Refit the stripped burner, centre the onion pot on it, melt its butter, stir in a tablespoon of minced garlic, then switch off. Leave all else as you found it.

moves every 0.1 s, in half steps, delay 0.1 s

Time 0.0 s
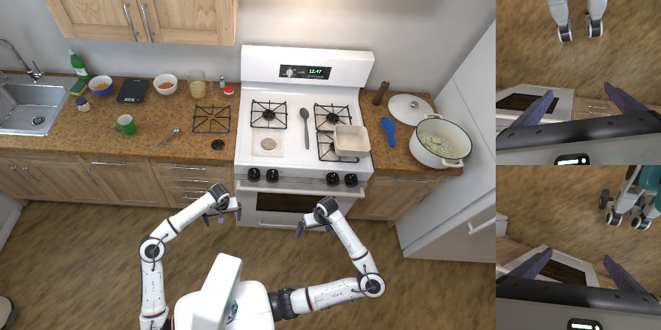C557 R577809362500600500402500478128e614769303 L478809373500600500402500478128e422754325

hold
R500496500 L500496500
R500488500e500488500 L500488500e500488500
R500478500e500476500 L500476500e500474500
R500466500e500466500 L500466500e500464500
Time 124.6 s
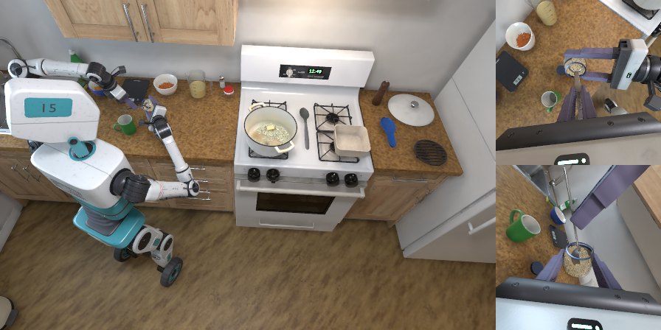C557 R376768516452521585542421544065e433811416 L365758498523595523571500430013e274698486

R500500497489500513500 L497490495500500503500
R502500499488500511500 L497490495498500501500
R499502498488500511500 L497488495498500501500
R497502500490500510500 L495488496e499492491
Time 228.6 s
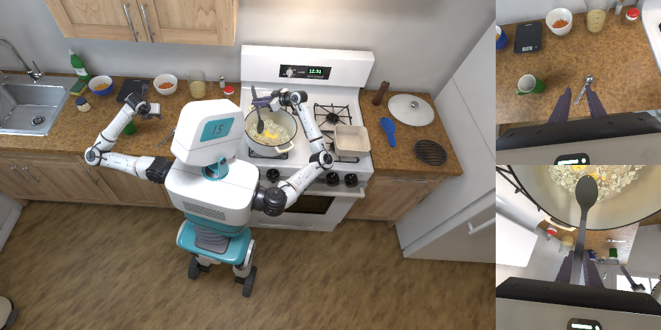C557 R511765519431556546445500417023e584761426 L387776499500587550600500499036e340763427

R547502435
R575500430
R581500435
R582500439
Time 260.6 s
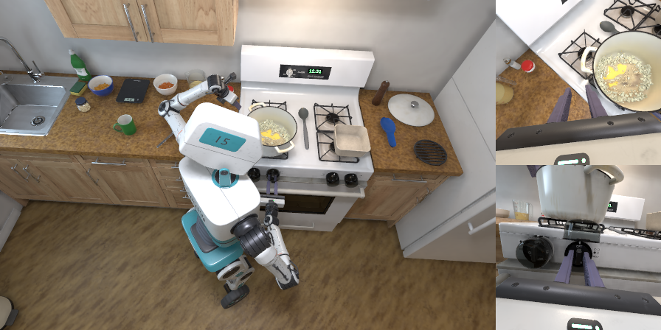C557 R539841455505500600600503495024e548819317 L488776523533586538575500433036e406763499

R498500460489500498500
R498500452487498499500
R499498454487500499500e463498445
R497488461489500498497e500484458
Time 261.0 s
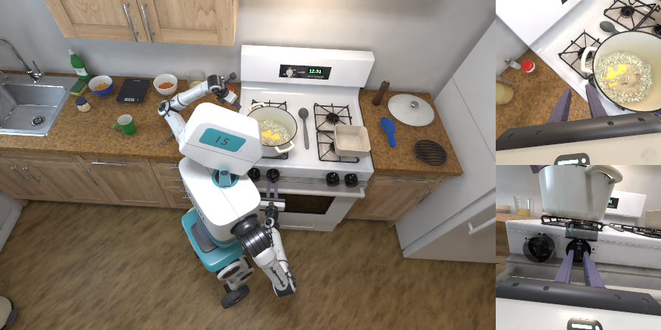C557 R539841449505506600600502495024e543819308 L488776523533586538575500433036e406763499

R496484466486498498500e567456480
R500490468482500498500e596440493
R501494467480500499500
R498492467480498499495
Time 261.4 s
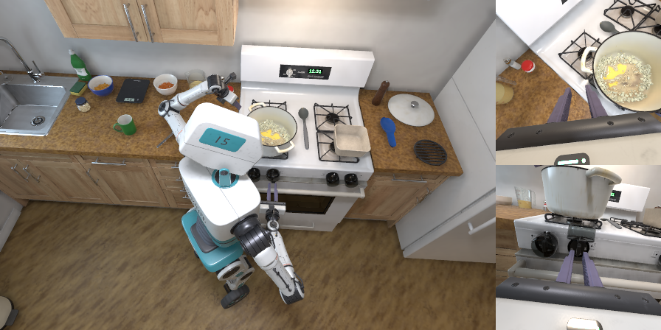C557 R538839440505518598600501495021e553811302 L488776523533586538575500433036e406763499

R499480471474500501500
R501470477465500503500
R499466478458498503500
R500456486455500502500
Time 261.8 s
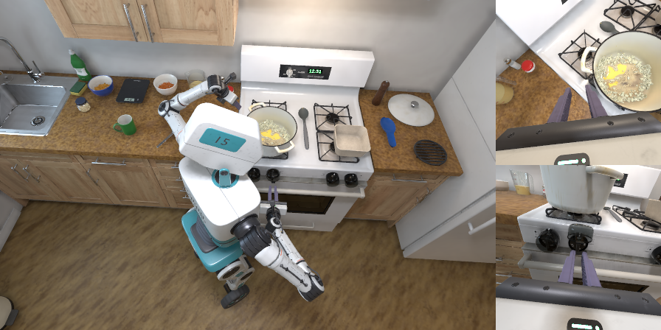C557 R538835434505534594600500494016e569797305 L488776522533586538575500433036e406763499

R497442495453500504500
R496436505453498504497
R499432520455498502497
R498432536460500502497
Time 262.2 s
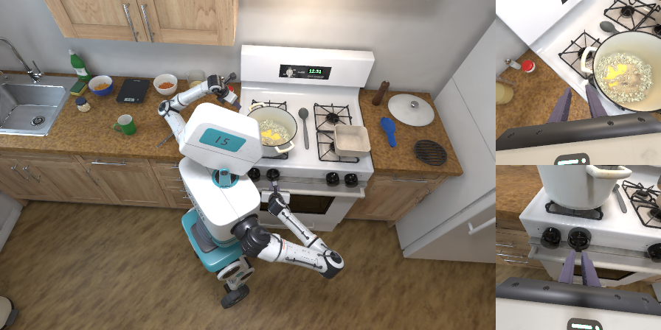C557 R538822432504567575600500495016e585778324 L488776523533586538575500433036e406763499

R498452548475500503500
R497478554491500501500
R501502546
R501520529506500501500
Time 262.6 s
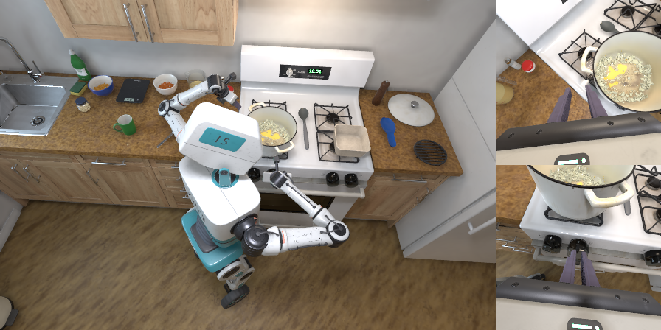C557 R538813440503580560600500495013e587763346 L488776523533586538575500433036e406763499

R500538500514500500500
R503548476522500499500
R500552468526500499500
R500554476529500499500
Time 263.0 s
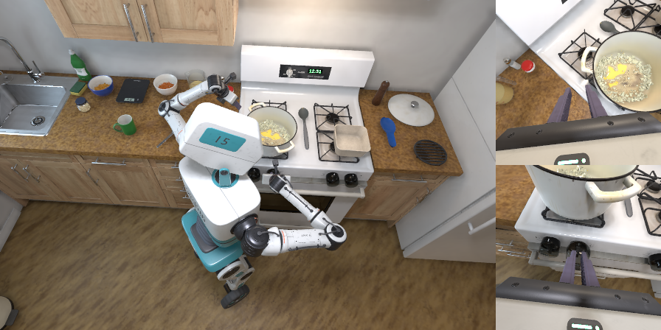C557 R539820442503574567600500496013e586771341 L488776523533586537575500433036e406763499

R498554487532500500500
R499556496533500498500
R502556506533500498500
R502554516533500498500
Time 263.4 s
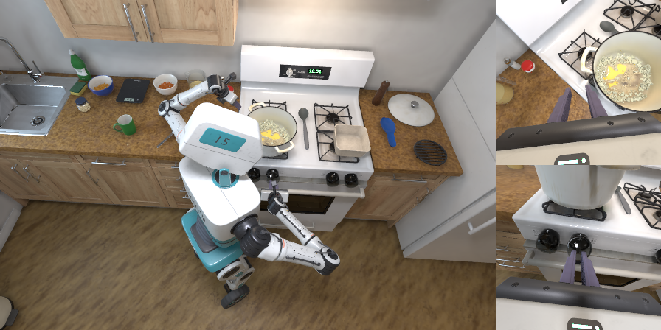C557 R538832439504557582600500495013e580788323 L488776523533586537575500433036e406763499

R501550526535502497500
R502546530532502497500
R501534529528500498500
R501522526520500498500e435554487
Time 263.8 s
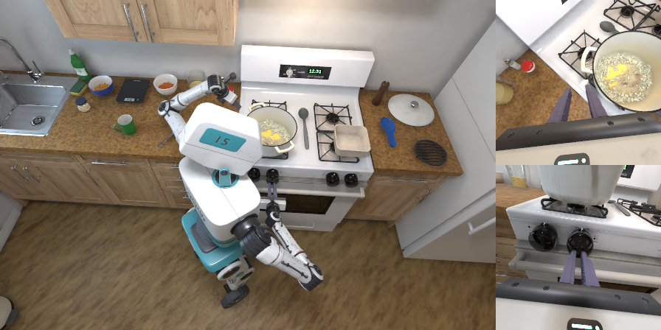C557 R538844443505535594600500495013e566805313 L488776523533586537575500433036e406763499

R502510523e463532504
R503502522e492512516
R503500522500500500500e504504519
hold
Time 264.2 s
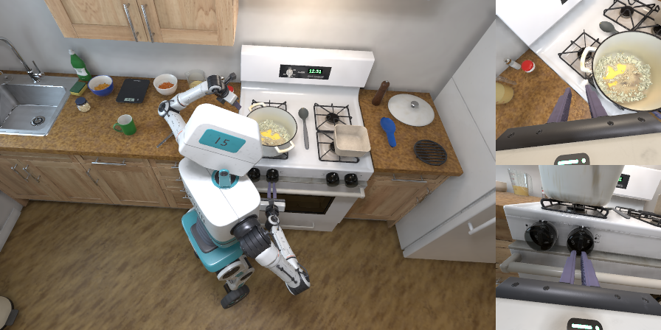C557 R538847446504526597600500495013e557812312 L488776522533586538574500433036e406763499

hold
hold
R503500493499500498517
R500500466499500498532
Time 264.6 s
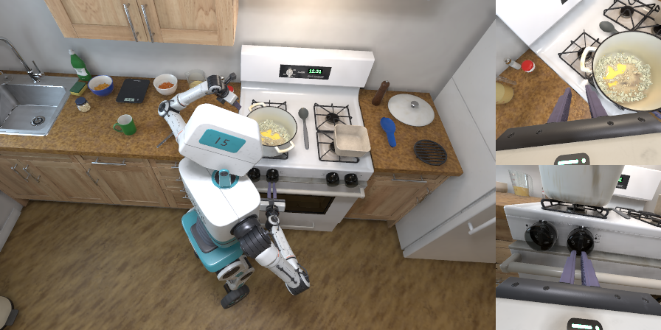C557 R538847446504525597600500496013e557812311 L488776522533586538575500433036e406763499

R498500442
R497498433500500500540
R498498435500500500540
R497498441500502500532
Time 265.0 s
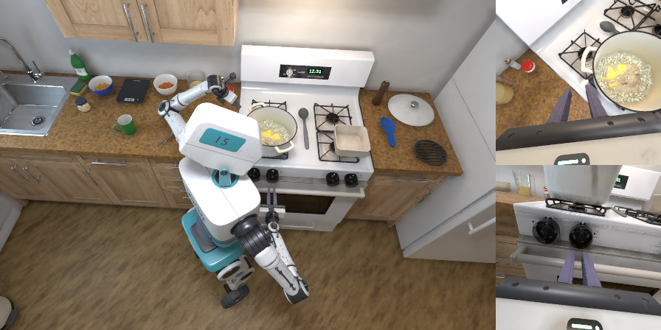C557 R538847436504526596600500496028e554810301 L488776522533586538575500433036e406763499

R499498464
R499500488
R500500500
hold
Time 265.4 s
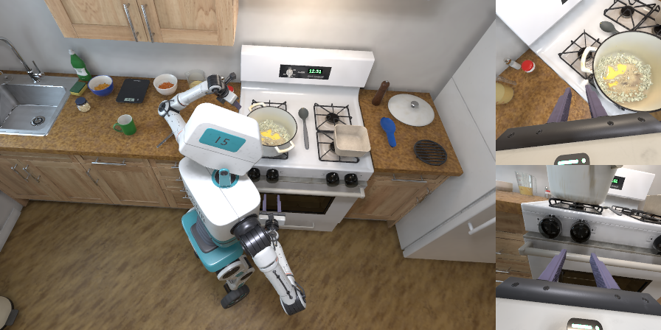C557 R538847427505526596600499495060e550807292 L488776522533586538575500433036e406763499

hold
hold
hold
hold
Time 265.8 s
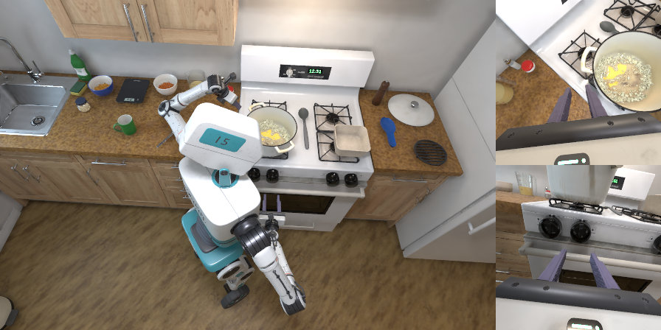C557 R538847427505526596600500495060e550807292 L488776523533586538575500433036e406763499

hold
hold
hold
hold
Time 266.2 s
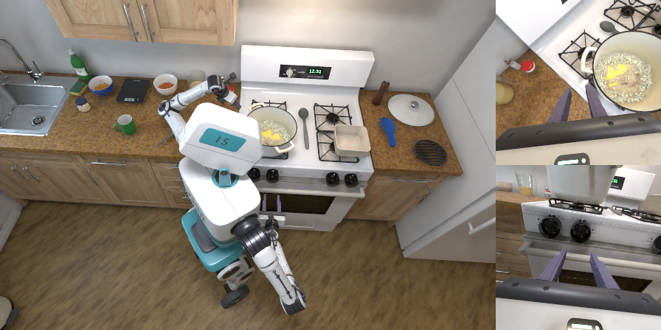C557 R538847427505526596600500495060e550807292 L488776523533586538575500433036e406763499

hold
hold
hold
hold
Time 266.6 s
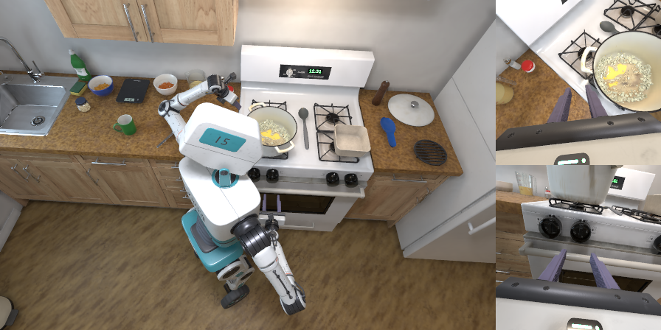C557 R538847427505526596600500495060e550807292 L488776523533586538575500433036e406763499

hold
hold
hold
hold
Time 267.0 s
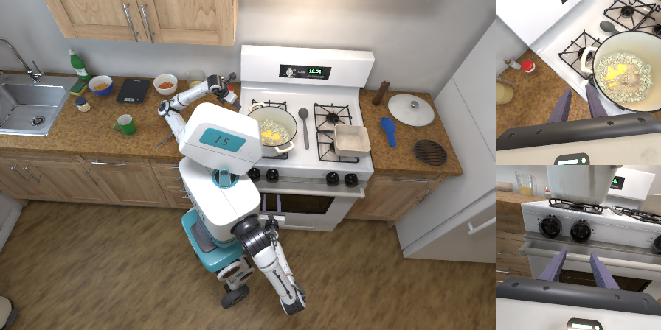C557 R538847427505526596600500495060e550807292 L488776523533586538575500433036e406763499

done
